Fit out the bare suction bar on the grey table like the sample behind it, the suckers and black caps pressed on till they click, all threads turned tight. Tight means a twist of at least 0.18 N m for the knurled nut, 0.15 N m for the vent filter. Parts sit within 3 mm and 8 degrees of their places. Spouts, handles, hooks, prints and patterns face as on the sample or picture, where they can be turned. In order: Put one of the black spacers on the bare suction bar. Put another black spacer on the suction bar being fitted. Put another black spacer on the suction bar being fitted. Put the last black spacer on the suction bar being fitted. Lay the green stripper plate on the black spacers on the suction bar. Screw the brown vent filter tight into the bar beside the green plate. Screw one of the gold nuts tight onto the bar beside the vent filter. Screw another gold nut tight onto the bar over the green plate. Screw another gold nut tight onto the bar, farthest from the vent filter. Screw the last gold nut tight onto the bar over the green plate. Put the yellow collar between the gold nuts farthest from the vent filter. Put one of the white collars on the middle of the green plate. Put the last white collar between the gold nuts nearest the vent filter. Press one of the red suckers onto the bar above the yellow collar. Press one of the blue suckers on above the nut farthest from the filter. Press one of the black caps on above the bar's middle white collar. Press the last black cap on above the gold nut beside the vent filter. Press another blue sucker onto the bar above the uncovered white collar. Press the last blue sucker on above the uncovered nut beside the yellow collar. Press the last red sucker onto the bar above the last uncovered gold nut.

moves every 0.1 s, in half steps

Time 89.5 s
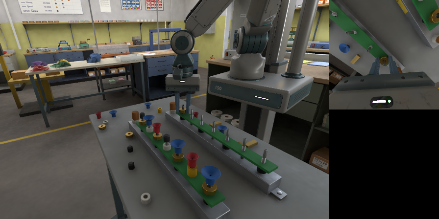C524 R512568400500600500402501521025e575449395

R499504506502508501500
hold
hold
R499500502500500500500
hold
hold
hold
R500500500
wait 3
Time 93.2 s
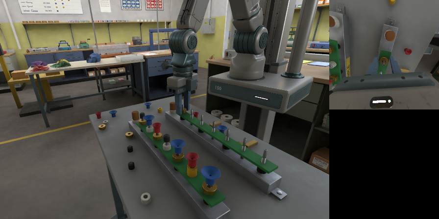C524 R511568401500600500562500579033e548435430

R500500500500376500500
R501500498498408499500
R500500500498456499487
R500500500500520500500
R500500500500580500500
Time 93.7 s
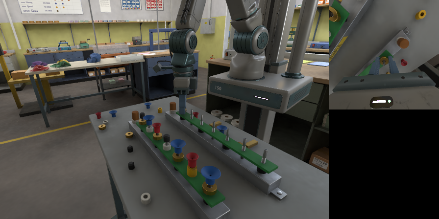C524 R511568401500600500527500596025e544436435

R501500503500616500500
R501502503500626500500e529498461
R501502503502626501500
R499502502503628499500
R499502502501628498500
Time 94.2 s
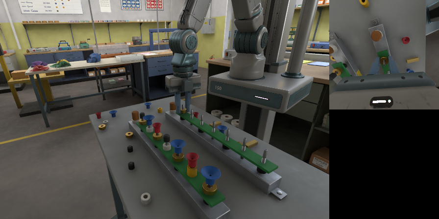C524 R511568401500600500598500519025e551436426

R501502503500628500500
R500502504500626500500
R500502504502626501500
R500502504502626501500
R500502504502628501500
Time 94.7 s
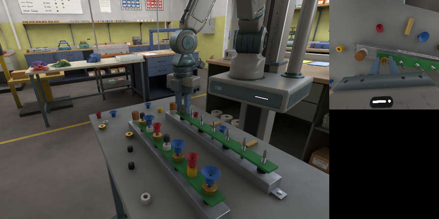C524 R512568401500600500561500421025e557437419

R500502504502628501500e531514457
R499502506502626501500
R499502506502626501500
R499502506502628501500
R499502506502628501500
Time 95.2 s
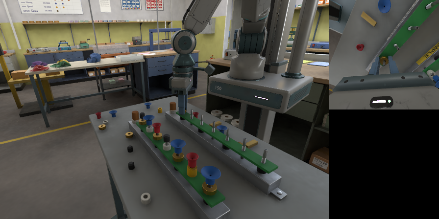C524 R512568400500600500455500410025e565440409

R499502506502626501500e534524452
R499502506502626501500
R498502508502628501500
R498502508502628501500
R498502508502626501500
